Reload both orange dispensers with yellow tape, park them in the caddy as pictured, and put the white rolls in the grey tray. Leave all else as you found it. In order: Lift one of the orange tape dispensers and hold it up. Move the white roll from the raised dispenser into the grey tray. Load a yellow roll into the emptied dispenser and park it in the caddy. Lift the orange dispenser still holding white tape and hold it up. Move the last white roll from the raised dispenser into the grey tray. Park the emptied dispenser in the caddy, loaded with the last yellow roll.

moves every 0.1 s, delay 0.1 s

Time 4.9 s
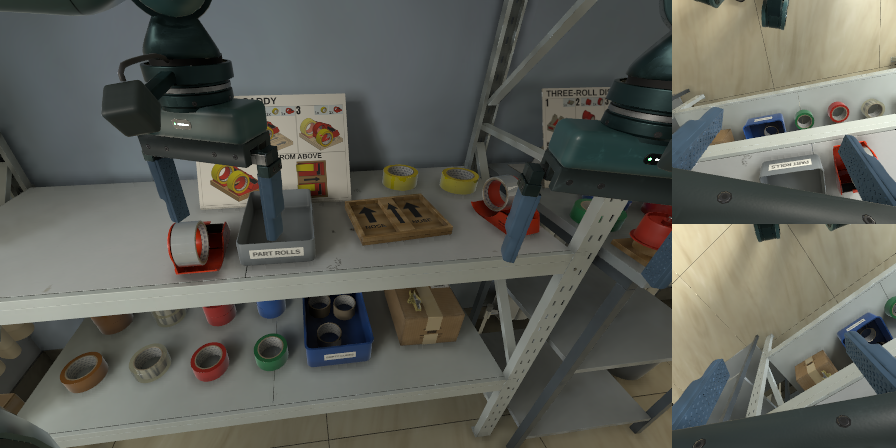C533 R557549304501600500405501530110e611507254 L469547319500600499405500531110e401493287 E517533

hold
B503502504
B512506515
B524511529
B535517543
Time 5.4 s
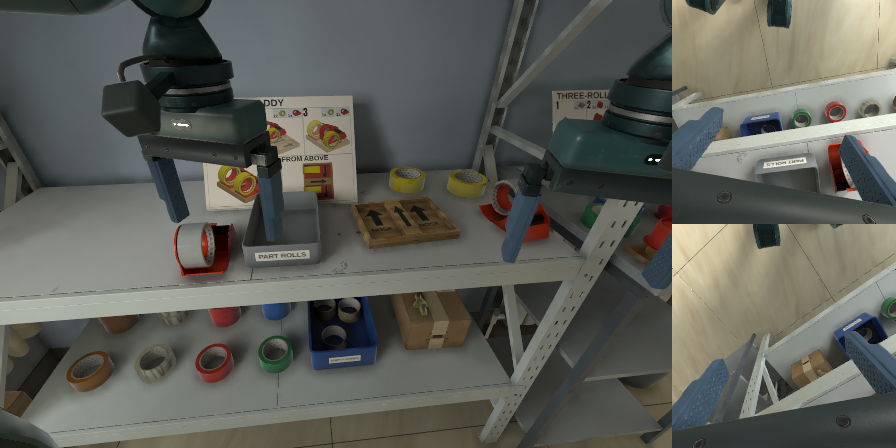C532 R557549304501600501405500530110e611508255 L468547319500600500405500531110e401494288 E517533

B544523554
B550526561
B553528566
B553529567
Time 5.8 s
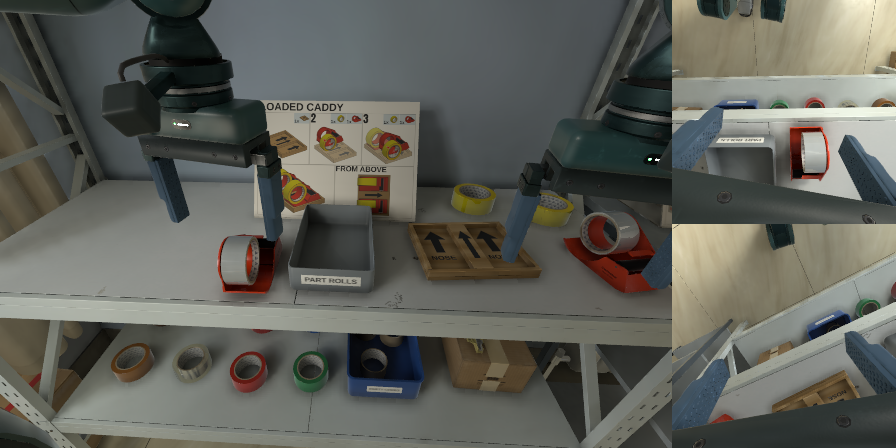C533 R557549304501600500405501530110e612507248 L468547319500600500405500531110e403493286 E517533

B552528565
B547525559
B540521551
B531516540
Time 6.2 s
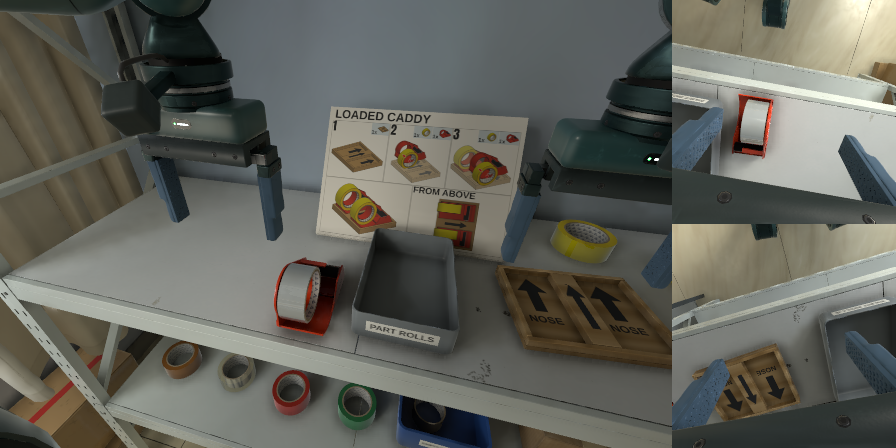C533 R557549304501600500405501530110e612507249 L469547319500600499405500531110e402493286 E517533

B521510526
B510505512
hold
hold
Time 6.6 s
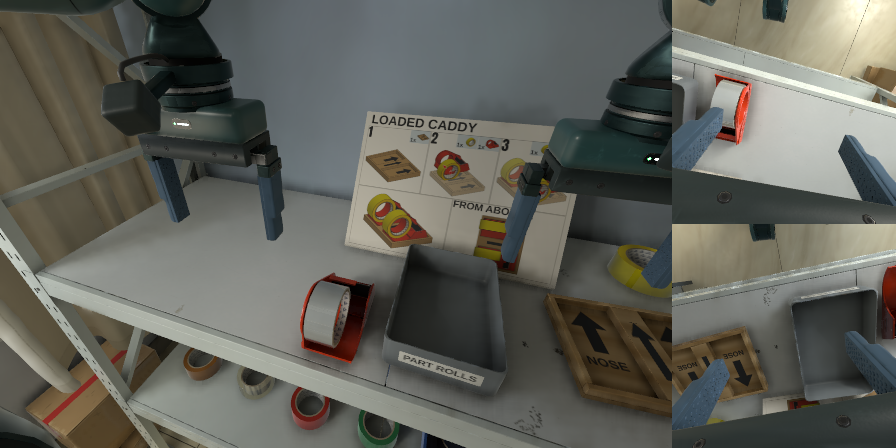C533 R557549304501600500405501530110e611507254 L469547319500600499405500531110e401493287 E517533

hold
hold
hold
hold
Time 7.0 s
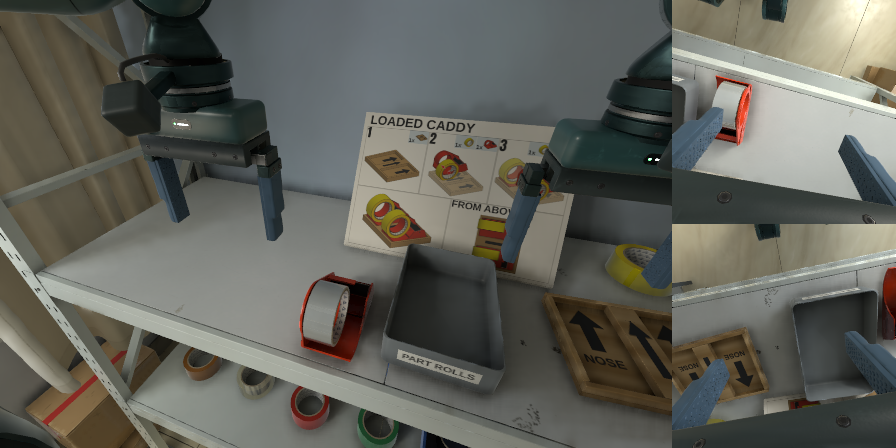C533 R557549304501600500405501530110e611507254 L469547319500600499405500531110e401493287 E517533

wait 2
L498499500500500499500
L497497500500501498500
L495496501500501497500
L493495501500502495500
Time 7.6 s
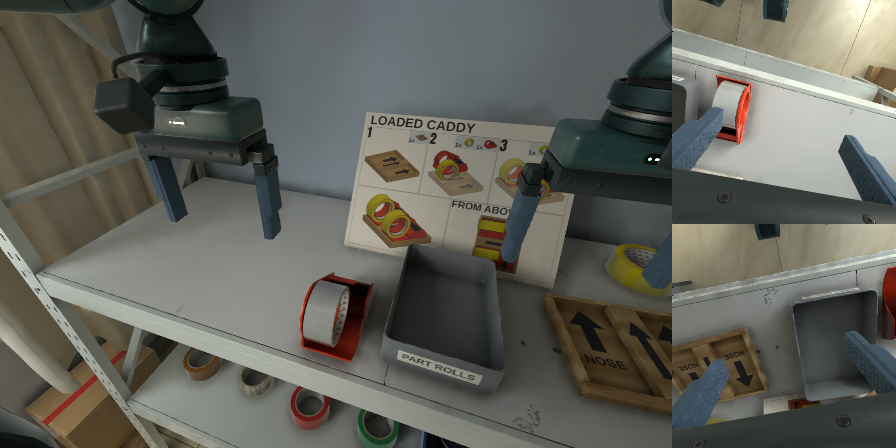C533 R557549304501600500405501530110e611507254 L468546319501600499405501531110e400494287 E517533

L491493500500503494500e485509491
L489492500501503493500e484510489
L488492500501503492500e482514490
L487492499501505491500e480518490
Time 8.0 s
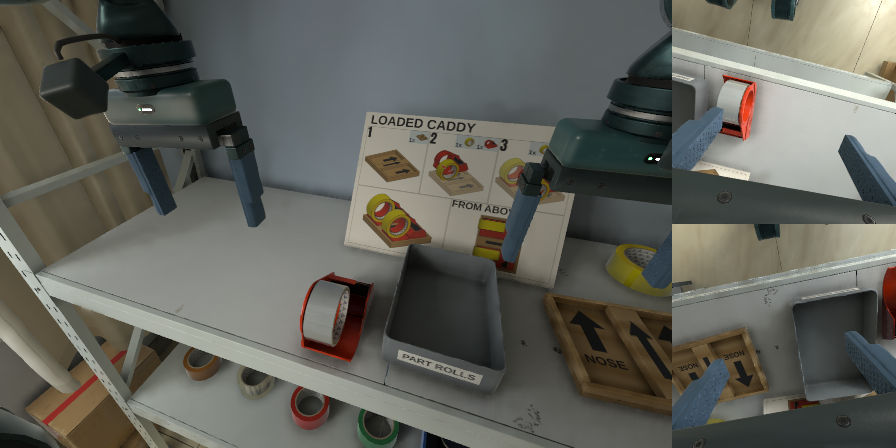C533 R557549304501600500405501530110e611507254 L464543319510599500407510535110e393498284 E517533

L487491499501506490500e479521490
L487491498502506488500e479525490
L487492498503508487500e478529489
L486493497503509486500e480532490
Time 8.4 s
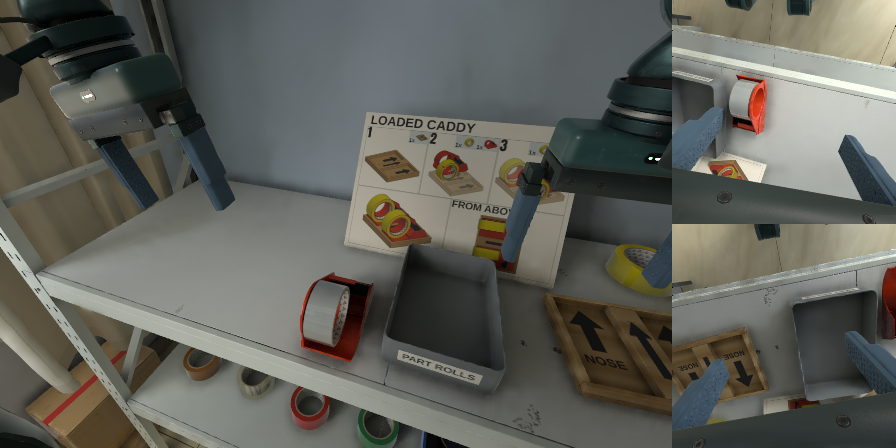C533 R557549304501600500405501530110e611507254 L458539319526596500413524543110e384508279 E517533

L487493496503510485500e481537492
L489494495505512484500e484541494
L491495495506513483500e487543495
L493495494507514482500
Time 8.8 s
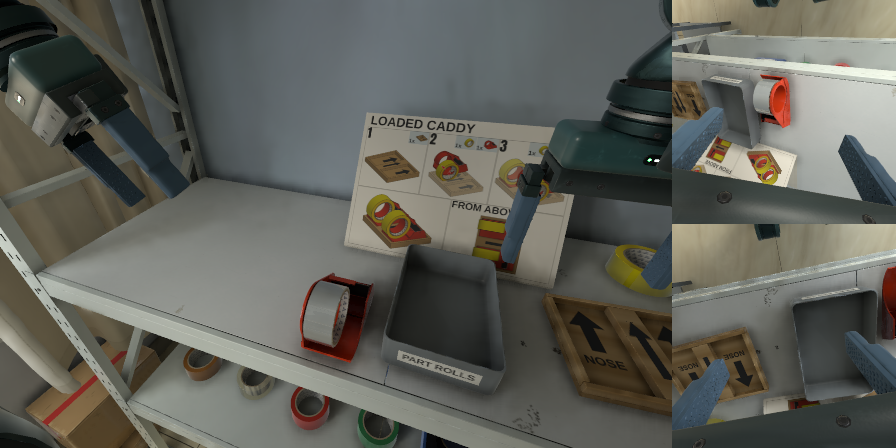C533 R557549304501600500405501530110e611507254 L453537317549587500429540558110e375525275 E517533

L495498496506513483500
L496509501499504489500e500539506
L496519507489492497500e503526507
L498523510483486503500e504517509
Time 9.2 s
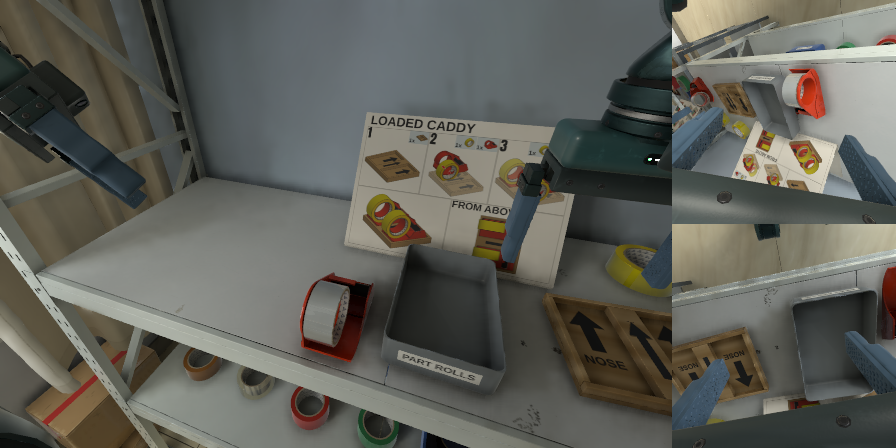C533 R557549304501600500405501530110e611507254 L450537316568573496449551570110e373544276 E517533

L499525511482485506500e504511509
L501525510482485507500e505509510
L503525508483486508500e507510513
L504524508484487509500e508509515
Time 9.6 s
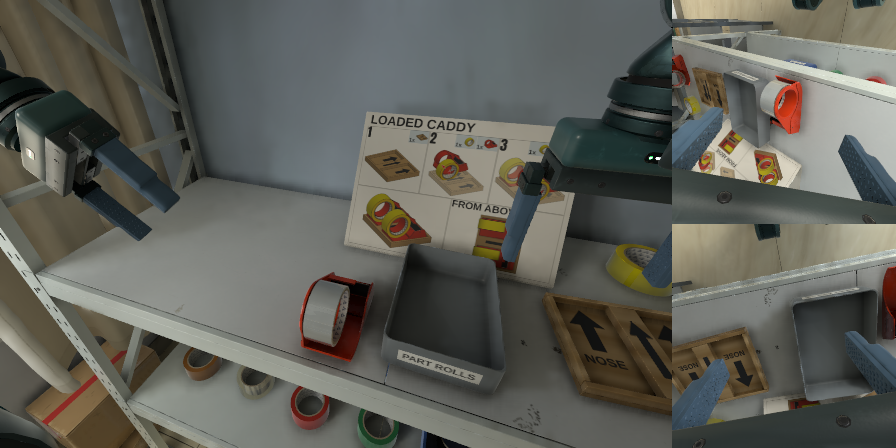C533 R557549304501600500405501530110e611507254 L450546320565576491435561546110e375550280 E517533

L506524507484487510500e508507515
L507523506486487510500e510505516
L510521506488489510500e511505517
L519519508490494507500e516507523
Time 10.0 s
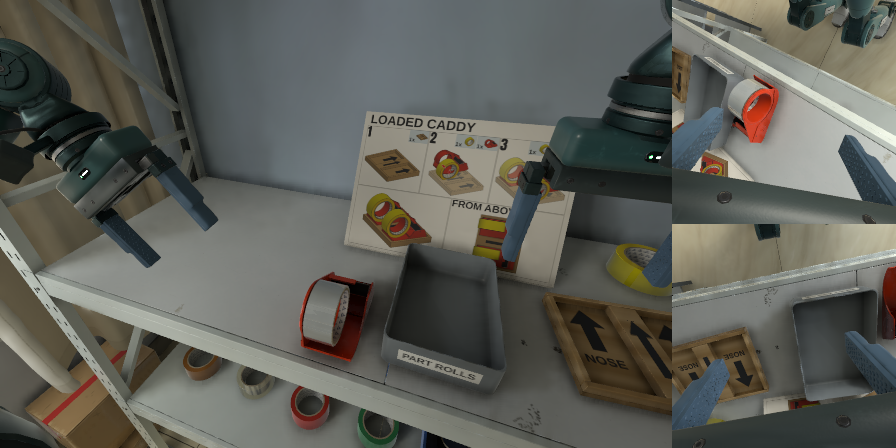C533 R557549304501600500405501530110e611507254 L452556323556582484420558515110e379554287 E517533

L530515510493501504500e524510531
L538511509496505504500e532508537
L542508507498507505500e535502537
L542506504500507506500e534496533
